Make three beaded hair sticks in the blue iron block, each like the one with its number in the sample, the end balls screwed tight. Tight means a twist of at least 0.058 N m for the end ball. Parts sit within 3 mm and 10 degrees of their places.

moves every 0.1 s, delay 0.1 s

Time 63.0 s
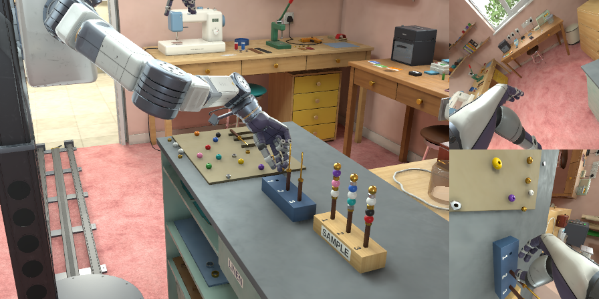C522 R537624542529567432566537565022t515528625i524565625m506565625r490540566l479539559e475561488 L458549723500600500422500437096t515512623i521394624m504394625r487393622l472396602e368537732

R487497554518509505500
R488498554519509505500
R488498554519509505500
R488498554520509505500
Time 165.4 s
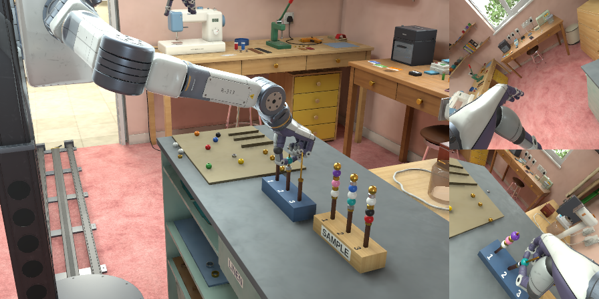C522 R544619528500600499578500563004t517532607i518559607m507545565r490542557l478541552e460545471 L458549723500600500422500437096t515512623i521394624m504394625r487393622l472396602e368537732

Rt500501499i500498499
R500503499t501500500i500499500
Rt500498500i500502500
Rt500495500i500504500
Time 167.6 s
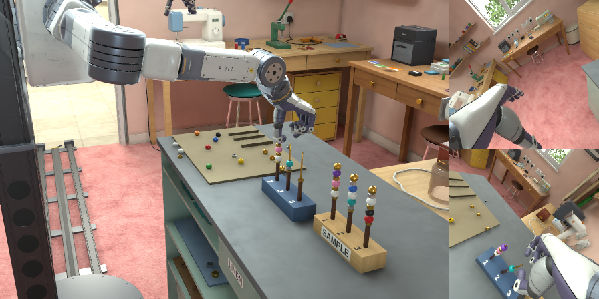C522 R543601529500600500577500564015t517525607i517568608m506543574r490540566l478539559e457539469 L458549723500600500422500437096t515512623i521394624m504394625r487393622l472396602e368537732

R465514545500484500500
R463517547500483500500
R463517547500483500500
R462517547500483501500
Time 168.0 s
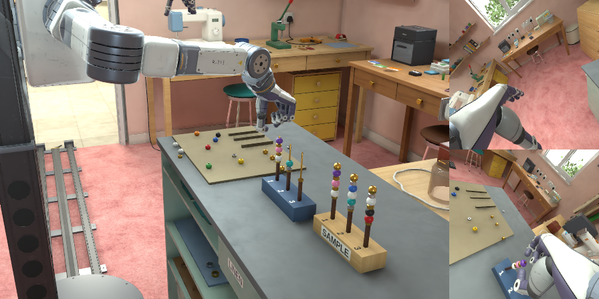C522 R531602543501600500564500576015t517525607i517568608m506544574r490540566l478539559e457540469 L458549723500600500422500437096t515512623i521394624m504394625r487393622l472396602e368537732

R463517547500483501500
R462518547500483501500
R462518547500483500500e518513513
R463517546501484500500e519516516
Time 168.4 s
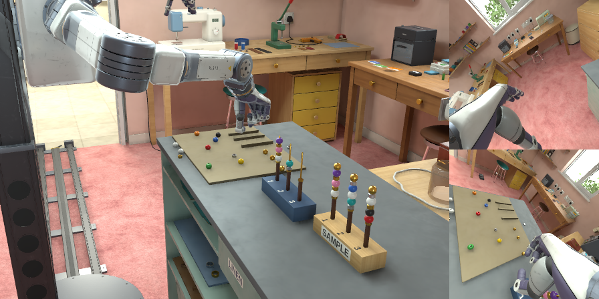C522 R518607558500600499548500587015t517525607i517568608m506544574r490540566l478539559e461544472 L458549723500600500422500437096t515512623i521394624m504394625r487393622l472396602e368537732

R463516547501484500500e521517518
R462517546500484501500e521523521
R463516546500483500500e523523525
R463517547500483500500
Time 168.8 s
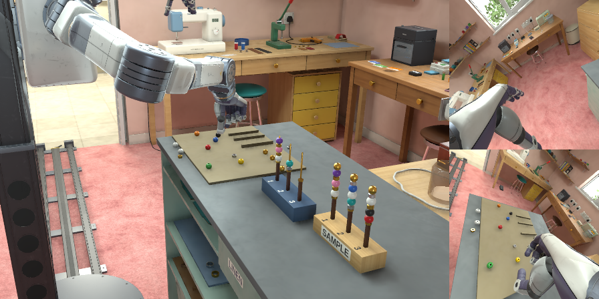C522 R502615578500600500526500597015t517525607i517568608m506544574r490540566l478539559e469551479 L458549723500600500422500437096t515512623i521394624m504394625r487393622l472396602e368537732

R463517547500483500500
R462517547500484500500
R463517546500484500500
R462517547500484500500
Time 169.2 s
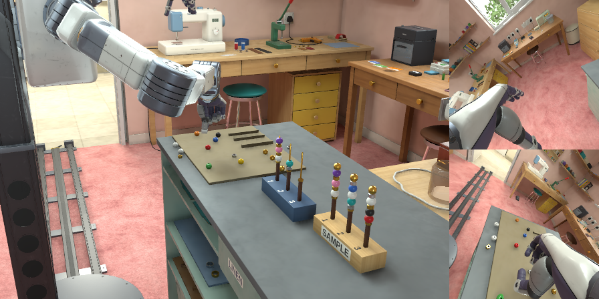C522 R487621595500600499504501600015t517525607i517568608m506544574r490540566l478539559e477561491 L458549723500600500422500437096t515512623i521394624m504394625r487393622l472396602e368537732

R463517547500483500500
R463517546501484500500
R466517542501485500500
R470518537500487500500
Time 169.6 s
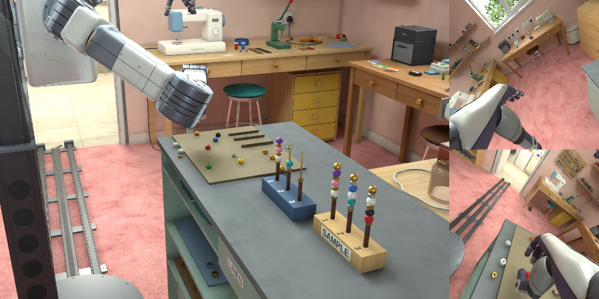C522 R474627610500600499485501599015t517525607i517568608m506544574r490540566l478539559e484572508 L458549723500600500422500437096t515512623i521394624m504394625r487393622l472396602e368537732

R477522528500490500500
R485525519500493500500e501513523
R493524509
R498519504
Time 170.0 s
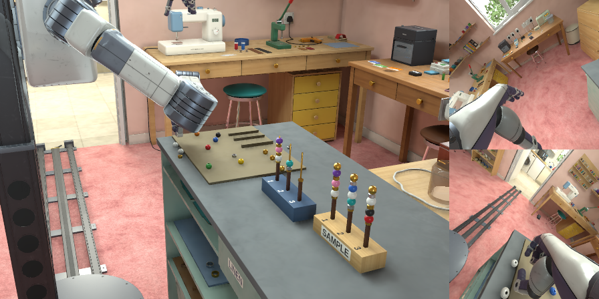C522 R463636624500600499469501595015t517525607i517568608m506544574r490540566l478539559e485580521 L458549723500600500422500437096t515512623i521394624m504394625r487393622l472396602e368537732

R499511501
hold
hold
hold
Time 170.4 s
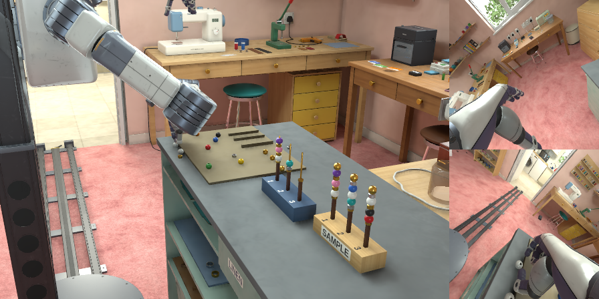C522 R462641625500600500468500595015t517525607i517568608m506544574r490540566l478539559e484581523 L458549723500600500422500437096t515512623i521394624m504394625r487393622l472396602e368537732

hold
R500504499
R500508499
R500511499
R500511500
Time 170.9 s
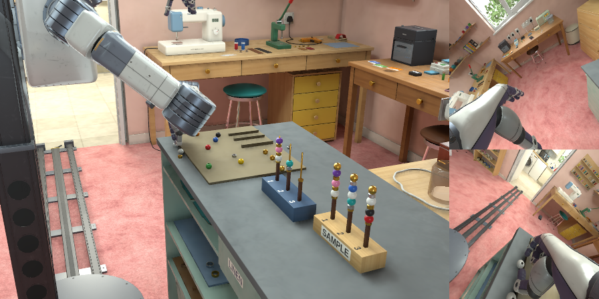C522 R462643624500600500468501595015t517525607i517568608m506544574r490540566l478539559e484582522 L458549723500600500422500437096t515512623i521394624m504394625r487393622l472396602e368537732

R500511500
R500510500
R499506500
hold
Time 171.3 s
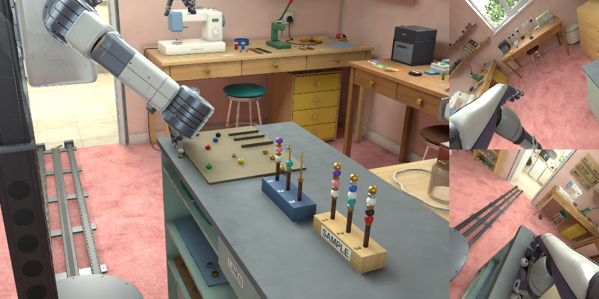C522 R462647625500600500468500595015t517525607i517568607m506544574r490540566l478539559e483583523 L458549723500600500422500437096t515512623i521394624m504394625r487393622l472396602e368537732

hold
Rt500505500i500496501
hold
R500501499i500495501
Ri500495500
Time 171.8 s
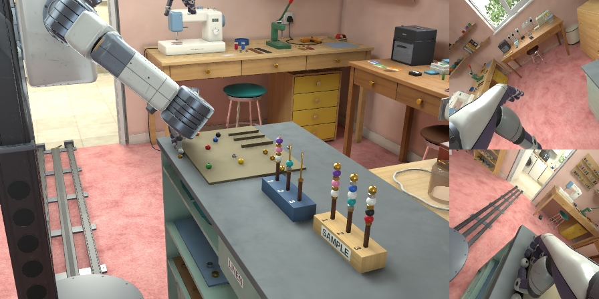C522 R462647625500600500468500595011t517528607i517566608m506543574r490540566l478539559e483584523 L458549723500600500422500437096t515512623i521394624m504394625r487393622l472396602e368537732

Rt500502500i500495500
Ri500495500
Rt500503499i500495500
Rt500499499i500499500
